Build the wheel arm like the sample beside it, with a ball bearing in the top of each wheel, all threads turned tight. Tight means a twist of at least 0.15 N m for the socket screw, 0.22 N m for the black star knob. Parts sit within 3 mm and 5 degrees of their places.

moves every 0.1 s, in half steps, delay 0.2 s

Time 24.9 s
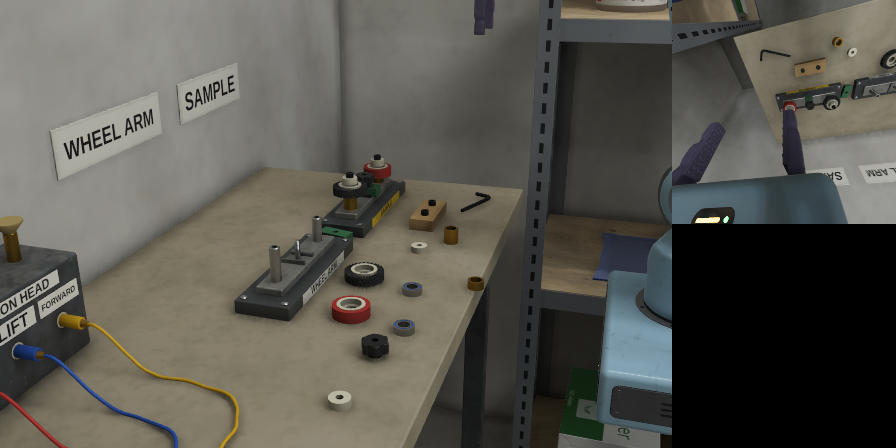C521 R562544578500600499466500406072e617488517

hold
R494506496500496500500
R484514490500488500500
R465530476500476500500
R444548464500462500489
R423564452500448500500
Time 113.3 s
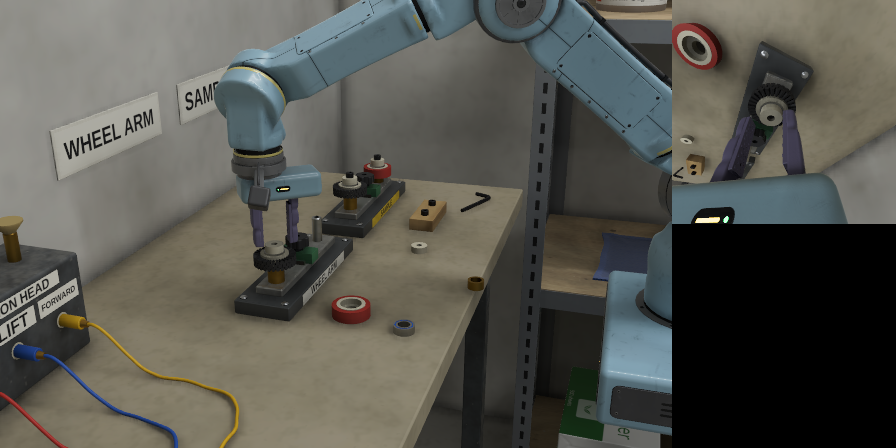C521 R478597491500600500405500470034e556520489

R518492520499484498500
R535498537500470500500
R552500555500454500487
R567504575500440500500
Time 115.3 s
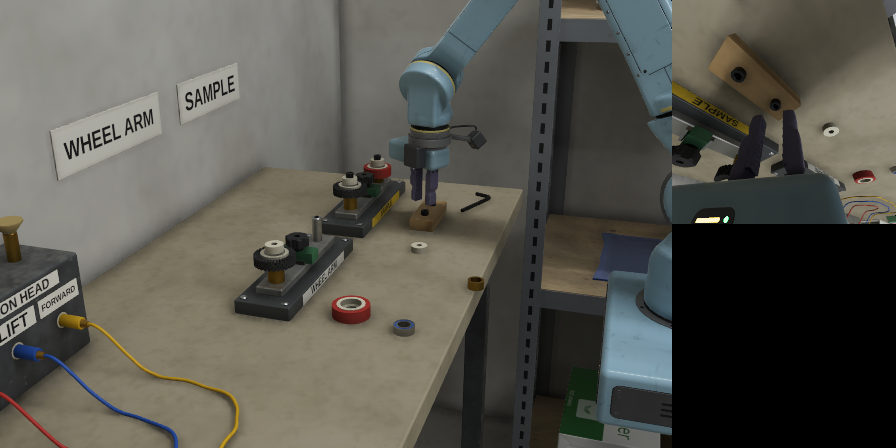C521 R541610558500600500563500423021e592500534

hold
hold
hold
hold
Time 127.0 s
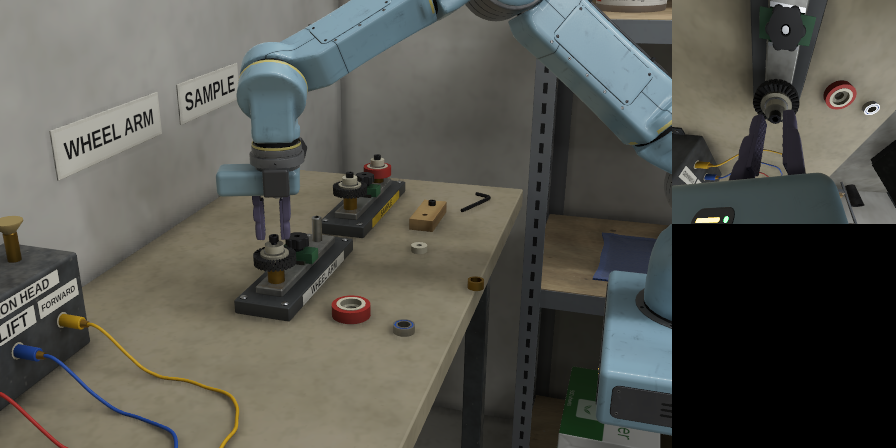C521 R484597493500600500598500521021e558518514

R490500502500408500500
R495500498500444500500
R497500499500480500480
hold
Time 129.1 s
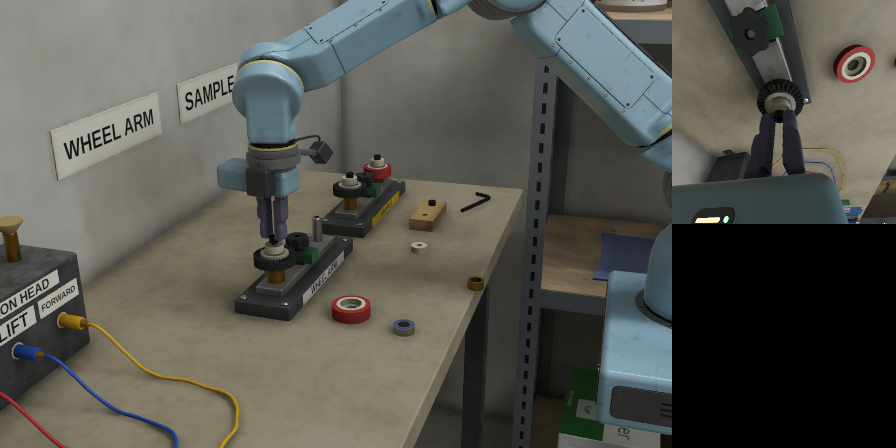C521 R483597492499600500578500437011e558516505

R497500497499610498500
R497500497500610500500
R496500500500612500500e498502477
R496500500498616501500
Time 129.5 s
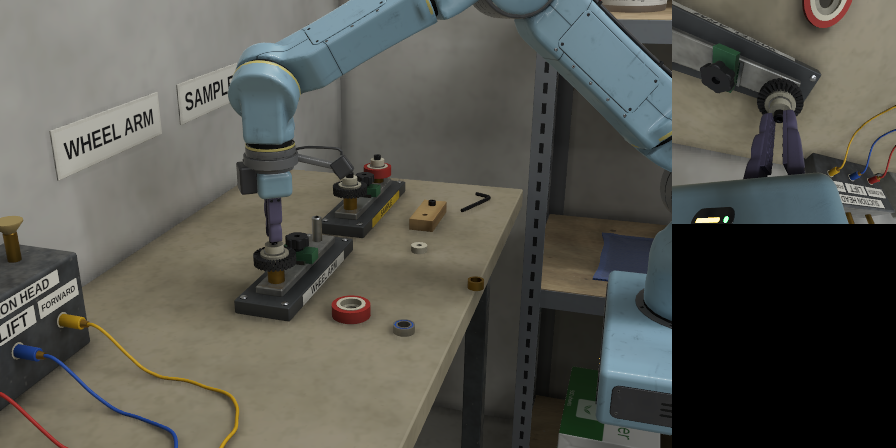C521 R482597491500600500516500401011e558516500

R496500502498616501500
R496500502497614499500
R497500503497614499500
R498500505500616500500
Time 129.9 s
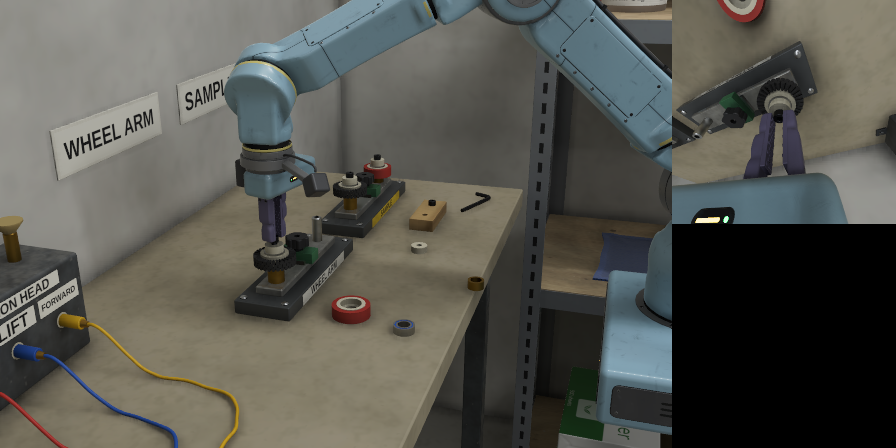C521 R481597491500600500428500431011e558517493

R500500504500616500500
R500500504498614501500
R502500505498616501500
R502502505498614501500
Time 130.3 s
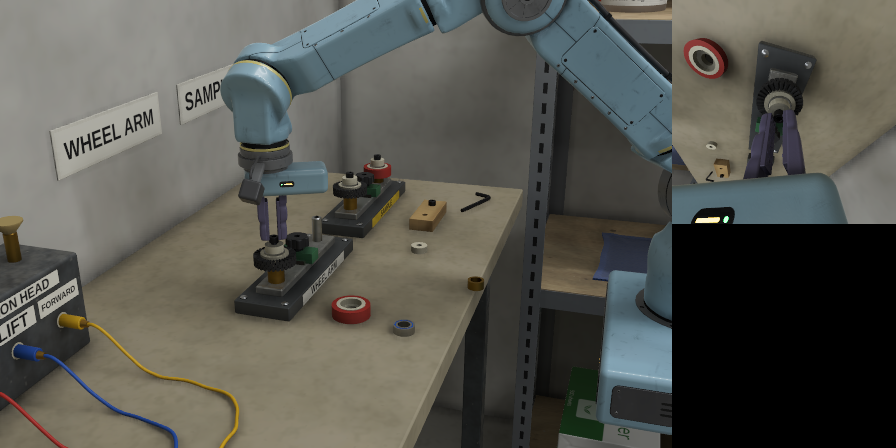C521 R481597492500600500401500510011e557518486

R504502505498616501500
R503502503499604498500
R503500501499562498500
R502500499500520500510
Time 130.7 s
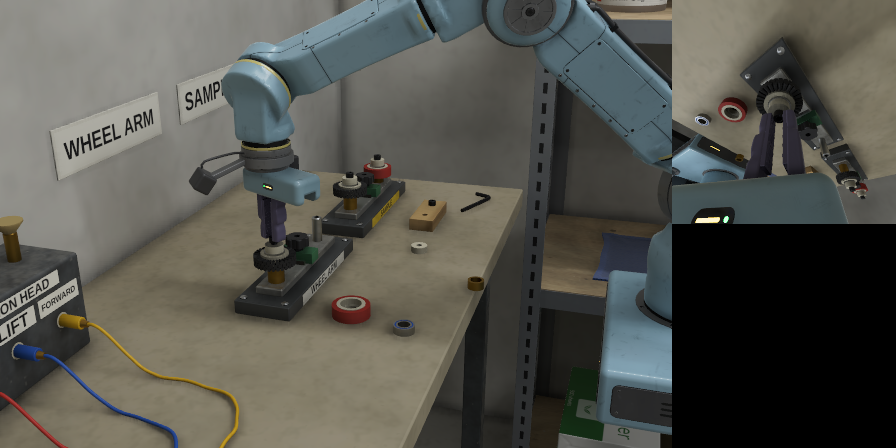C521 R481597493500600500444500583011e557520479

hold
hold
hold
R500500500500488500500
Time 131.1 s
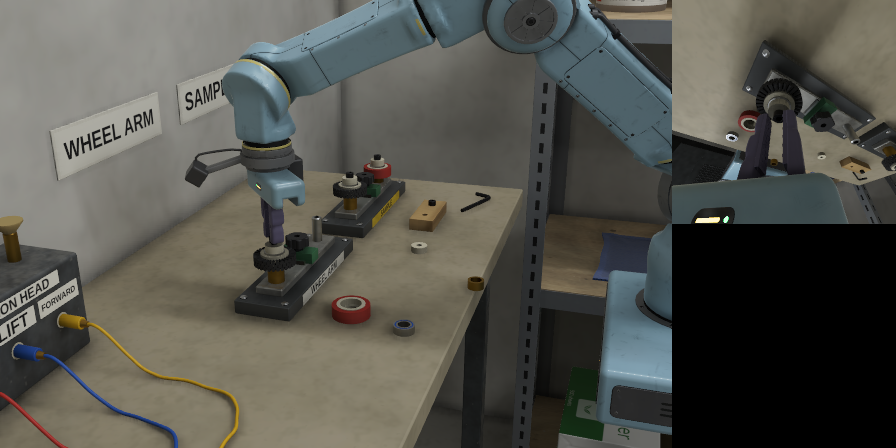C521 R481597494500600500459500591021e557521478

R496500500500446500500
R491500500500404500500
R492500497500386500500
R496500495500384500500
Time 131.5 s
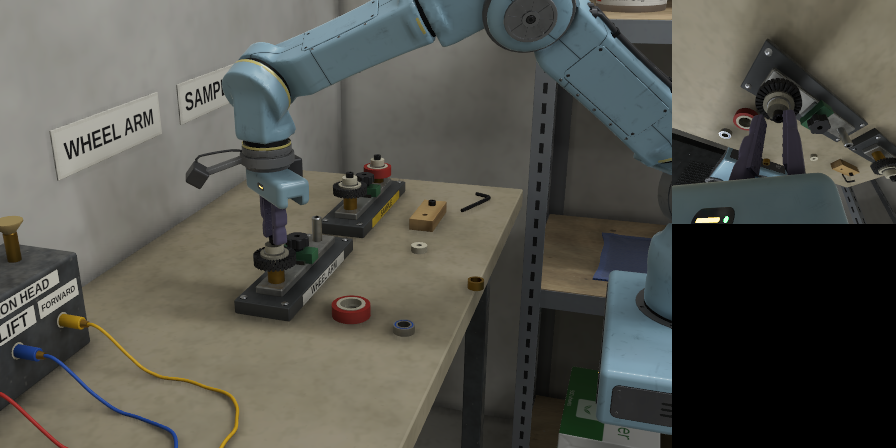C521 R481597493500600500444500583021e557520479

R498500492500384500500
R500500491502388499500
R502500490502384499500
R503500492500384500500
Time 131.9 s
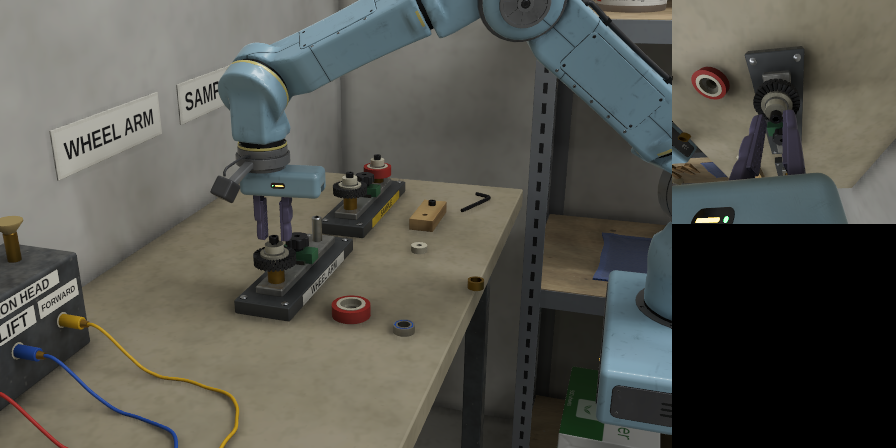C521 R480598492500600500400500500021e557519488

R506500493500386500500
R507500492502386499500
R508500494502386499500
R508500498500386500500
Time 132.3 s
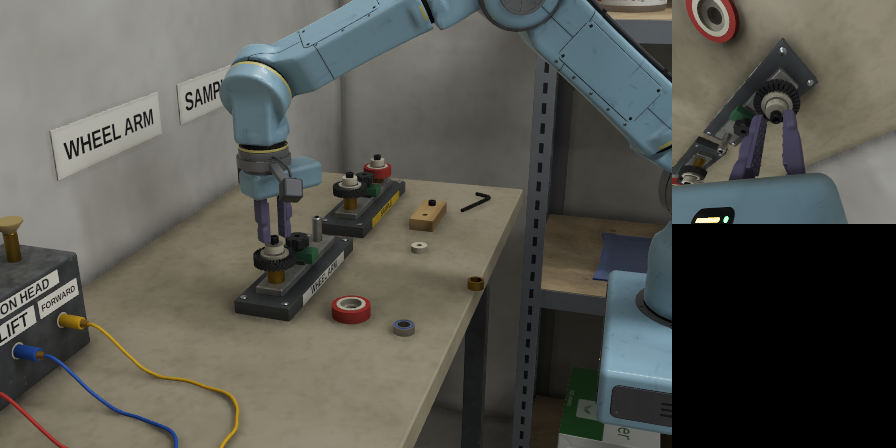C521 R481597490500600500436500423021e557517495

R509500500500388500500
R509500500500390500500
R508500503500390500500
R507500506500390500500
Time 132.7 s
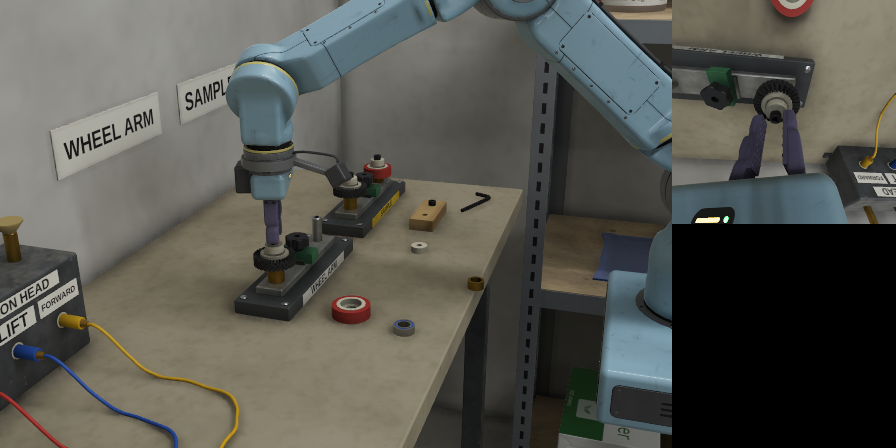C521 R483598490500600500516500401021e558516501

R507500506500392500500
R506500508500392500500
R504500509501392502500
R502502510501394502500
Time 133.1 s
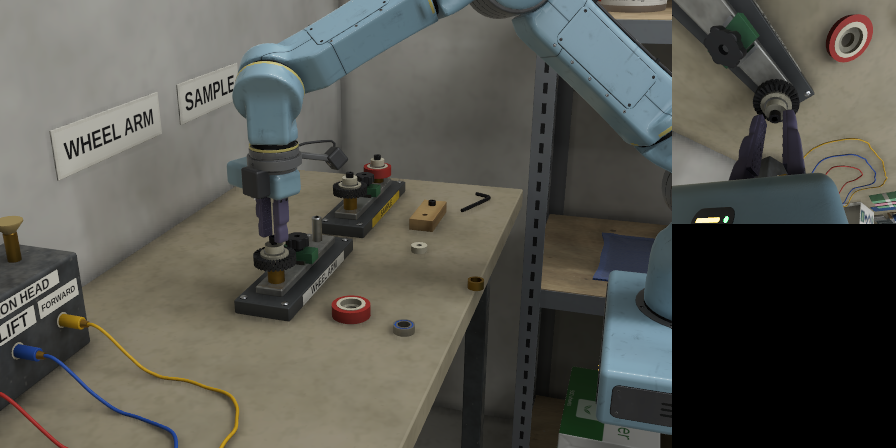C521 R484597491500600500583500445021e558516508

R500502509502396499500
R498500510502396499500
R496500506500396500500
R494500505500396500500
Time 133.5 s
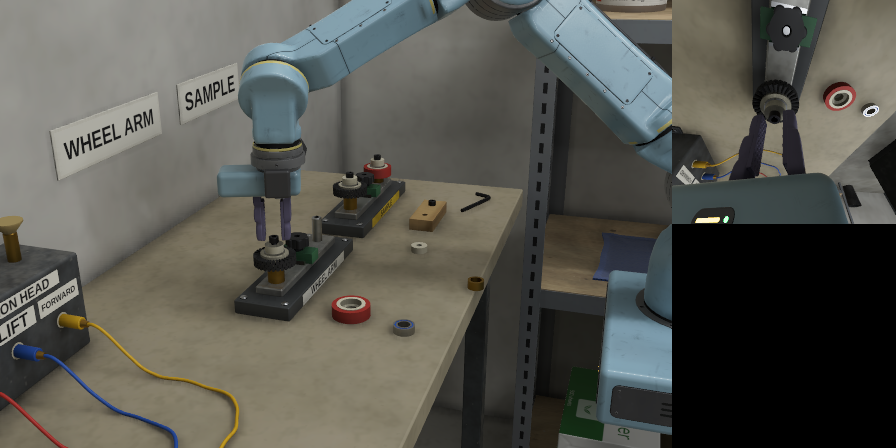C521 R484598493500600500599500512021e558517513

R490500502500408500500
R493500499500448500500
R499500498500484500479
hold
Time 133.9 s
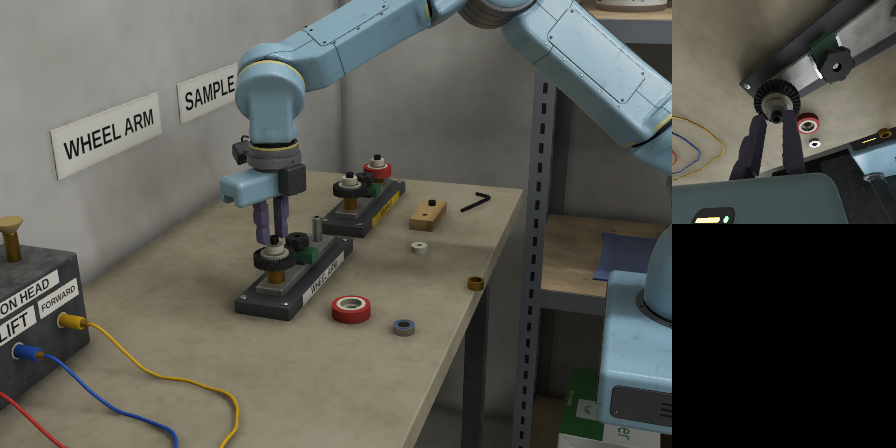C521 R483597494500600500560500580021e556520518

R500500500
hold
hold
hold
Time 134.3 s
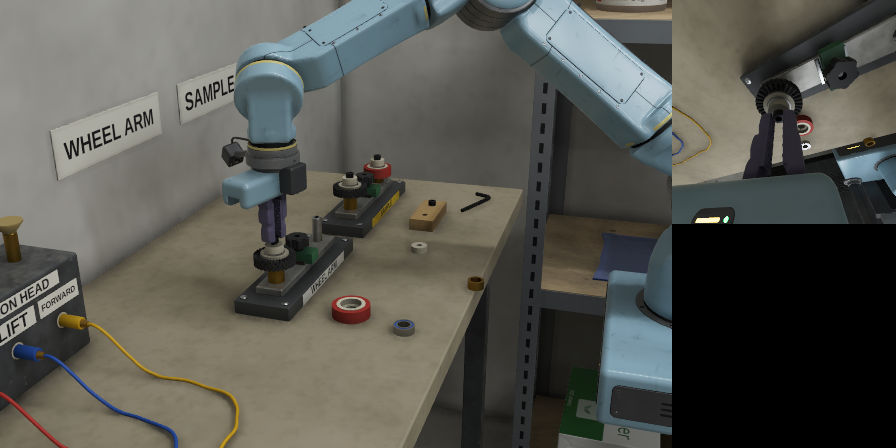C521 R483598493500600500558500581011e556520518

hold
hold
R502500499500544500500
R504500498499588498500
R503500497500604500500
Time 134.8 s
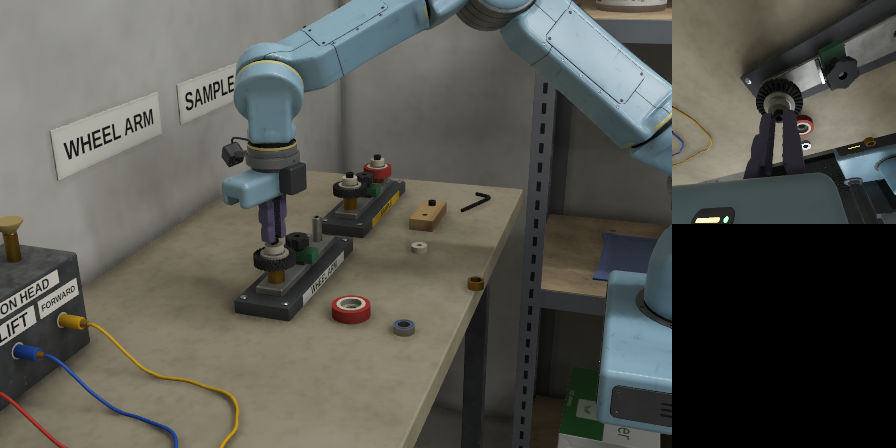C521 R483598493500600500568500573011e556520518

R503500497500606500500
R502500495500606500500
R502500495500604500500
R500500496500606500500
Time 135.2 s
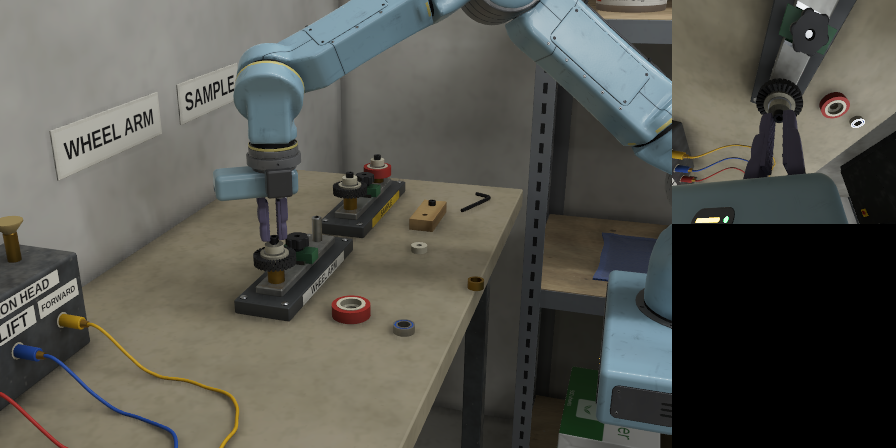C521 R483598492500600500599500513011e557518513

R500500496500608500500
R500500496500608500500
R498500496500608500500e500500476
R498500496499610498500
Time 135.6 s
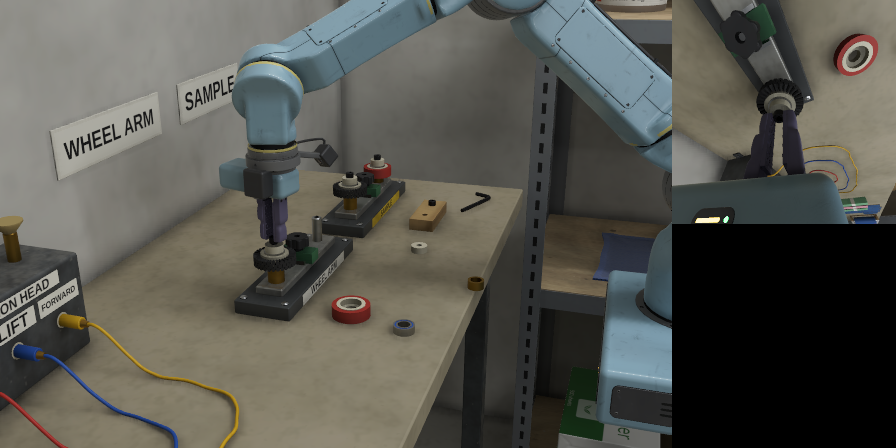C521 R483598491499600500571500430011e558516505

R498500496499610498500
R497500499499610498500
R497500499500614500500
R498500501500614500500
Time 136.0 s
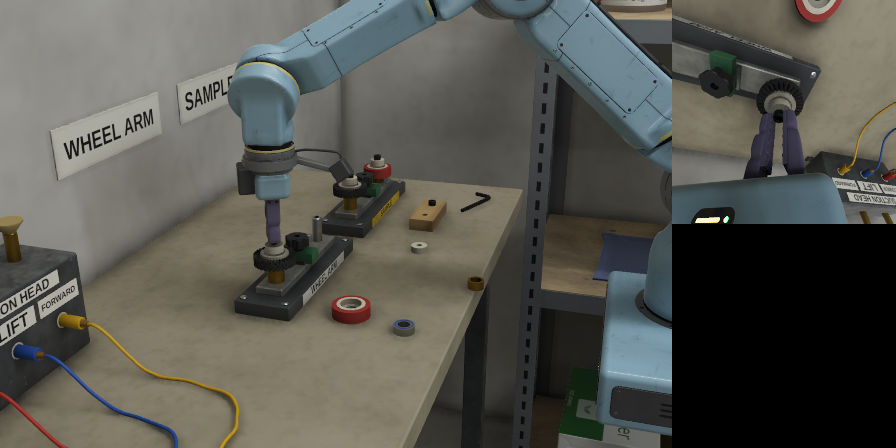C521 R482598491500600500495500400011e558517500

R498500501499614498500
R499500503497614499500
R499500503497614499500
R499500503499614498500
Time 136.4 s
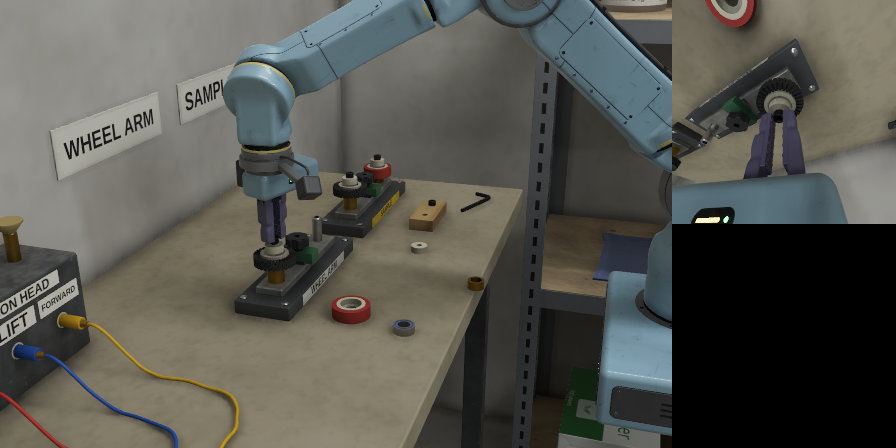C521 R481598492500600500421500439011e558517493

R500500504499616498500
R502500504500616500500
R502500504500614500500
R503500503498614501500
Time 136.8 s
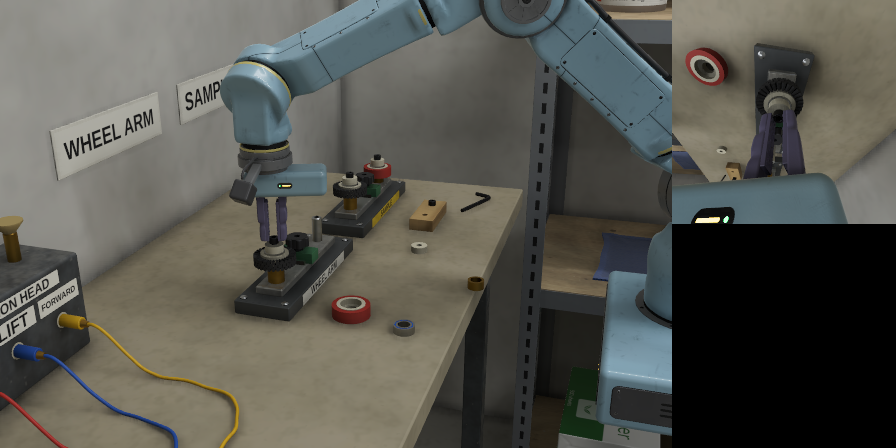C521 R481598493500600500401500511011e557518488

R503500503498614501500
R503500501500604500500
R503500501500562500500
R500500500500520500510
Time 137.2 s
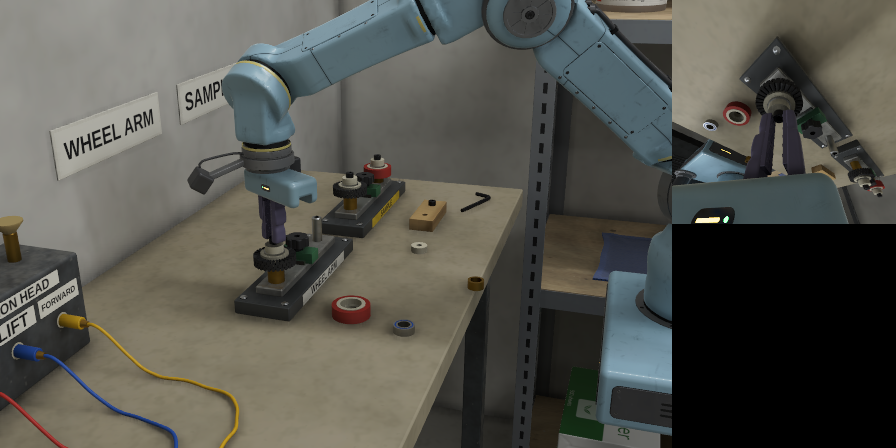C521 R481598494500600500451500587011e557521479

hold
hold
hold
R499500498500488500500
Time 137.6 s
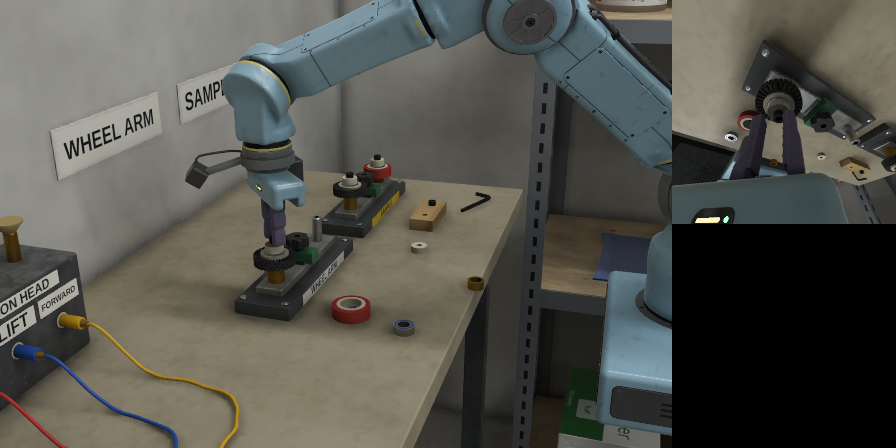C521 R481598494500600500459500591021e557521478

R496500500500446500500
R491500500500406500500
R492500497500388500500
R496500495500386500500
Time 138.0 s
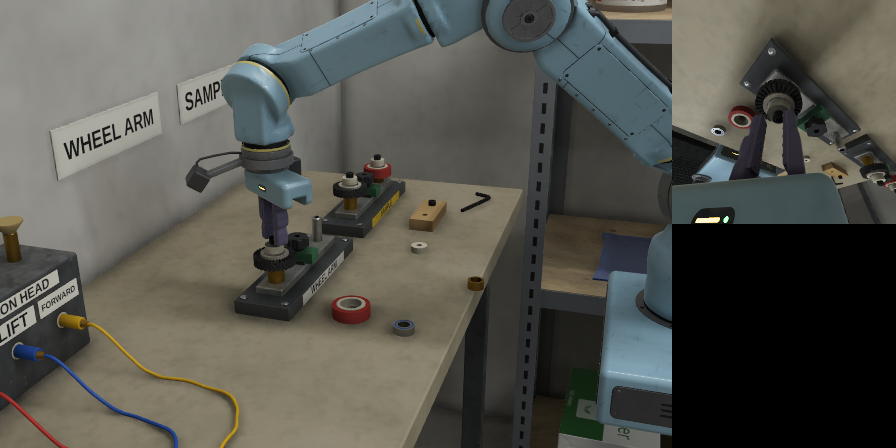C521 R480598493500600500428500569021e557520482

R498498492500386500500
R498500492500386500500
R500500491500386500500
R503500492502386499500
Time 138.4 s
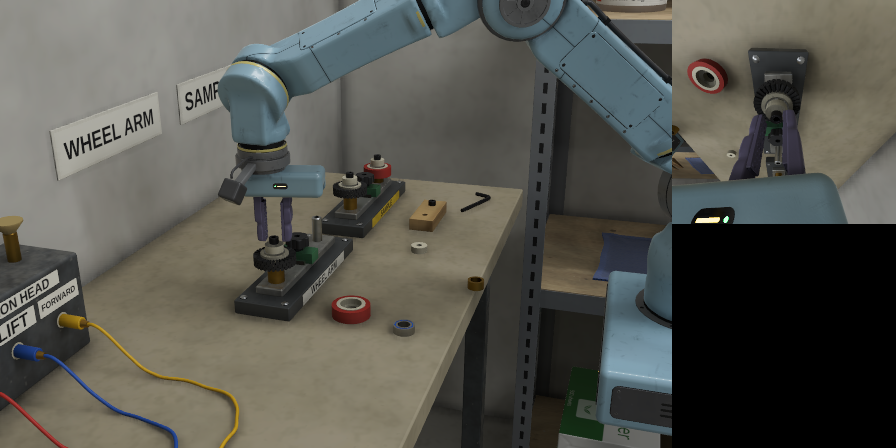C521 R480598492500600500400500500021e557519487

R507500492502386499500
R507500492500386500500
R509500496500386500500
R510500498500386500500
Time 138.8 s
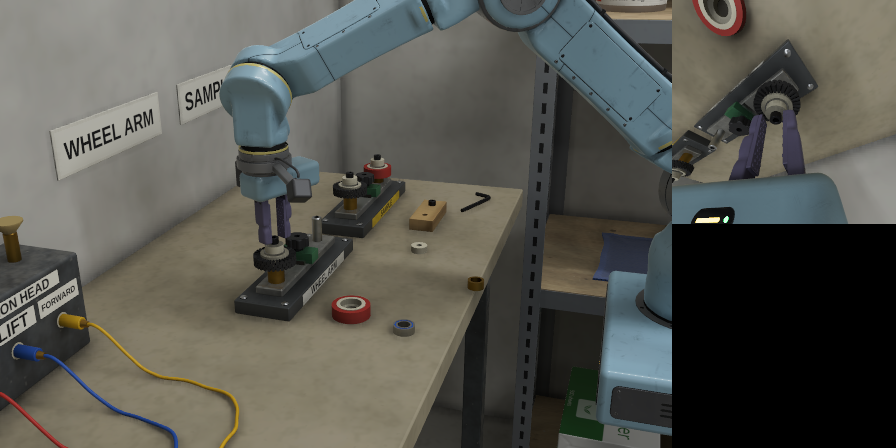C521 R481598490500600500445500417021e557518495

R508500498500388500500
R509500500500392500500
R508500503502392499500
R507500506501390502500
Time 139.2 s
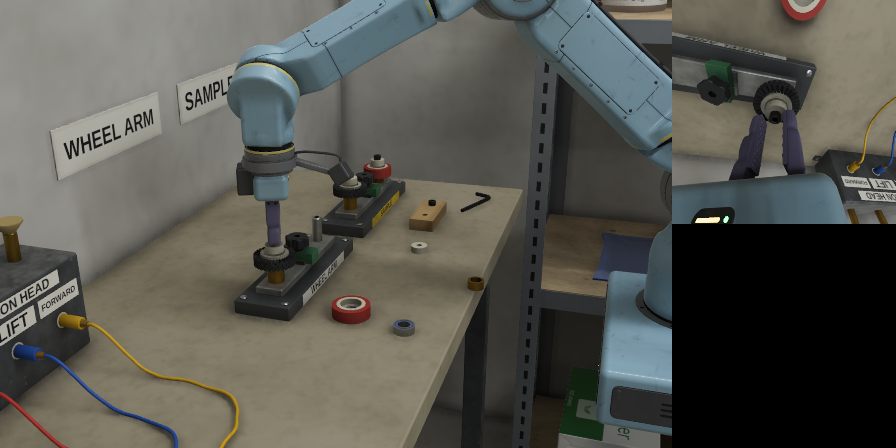C521 R483598490500600500526500403021e558517502

R505502506500392500500
R506500508500392500500
R504500509500394500500
R502500510500394500500
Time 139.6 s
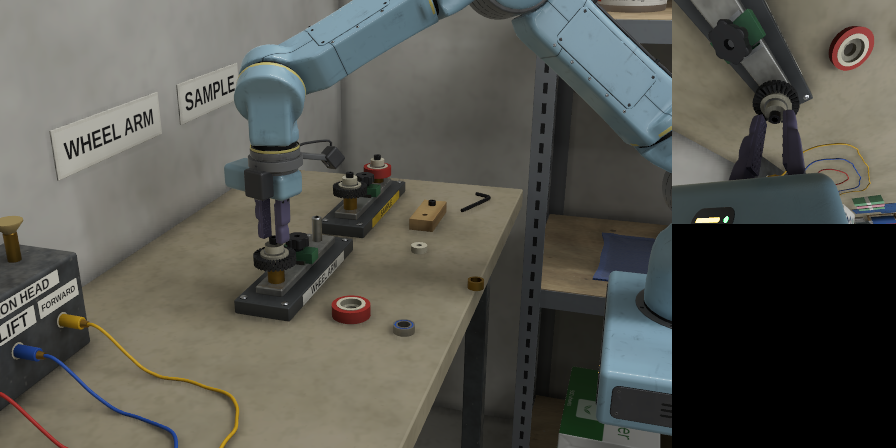C521 R484598491500600500589500454021e558517508

R500500509500396500500
R499500507500398500500
R496500506500396500500
R492500506500396500500
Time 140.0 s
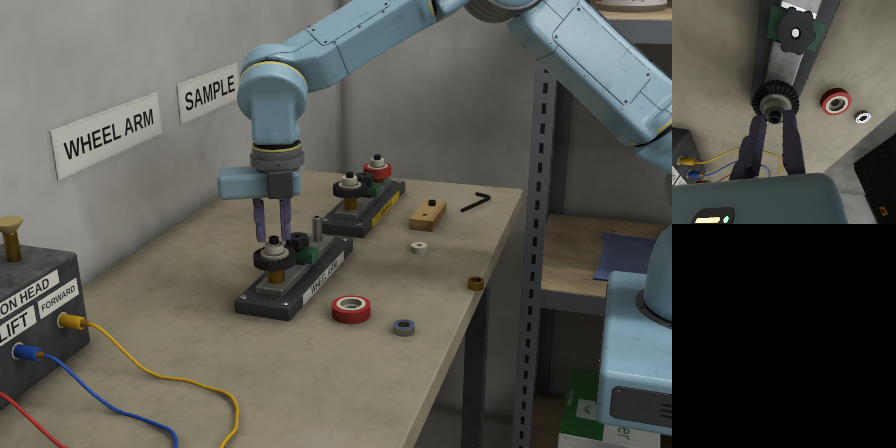C521 R484598493500600500597500522021e558518513

R491500504500410500500
R496500500500450500500
R499502498500486500479
R499500498500498500500
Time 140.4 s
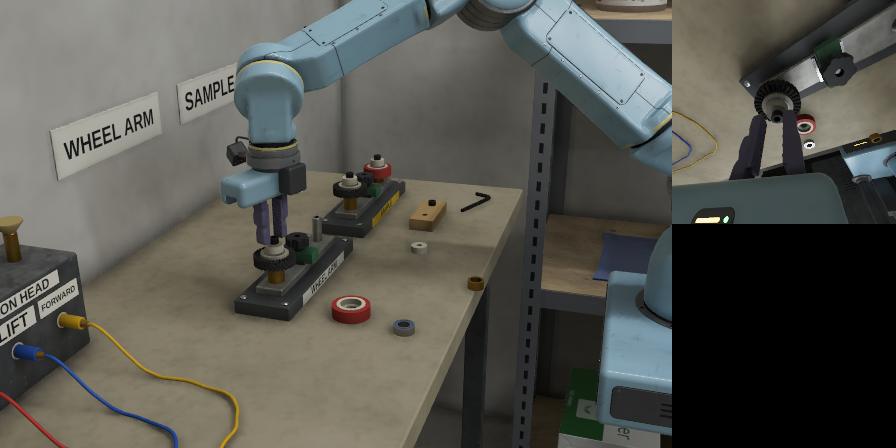C521 R483598494500600500559500581021e556521519

R499500498
hold
hold
hold
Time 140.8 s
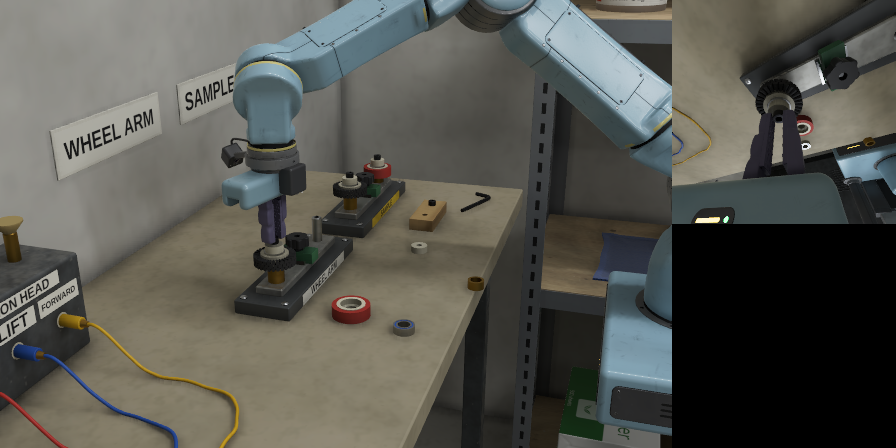C521 R483598493500600500558500581011e556521519

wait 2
R502500499500544500500
R504500498500588500500
R503500497500604500500
R503500497500604500500
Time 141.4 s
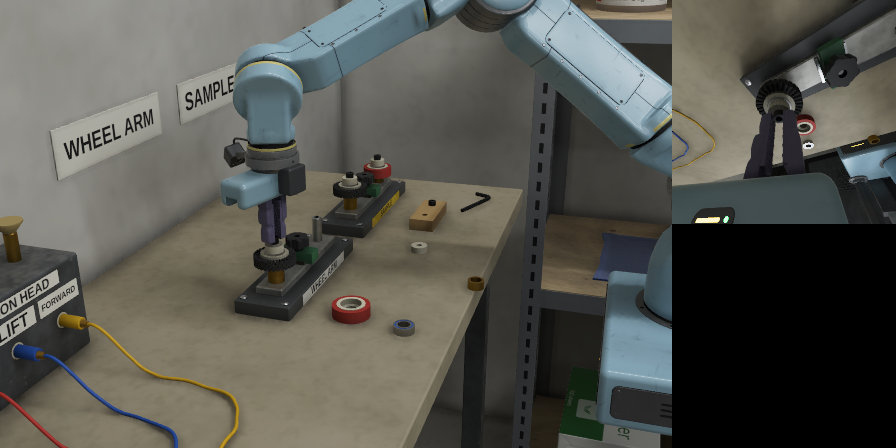C521 R483598493500600500575500566011e556520516

R503500497500604500500
R502500495500606500500e503492479
R500500496500606500500
R500500496500608500500
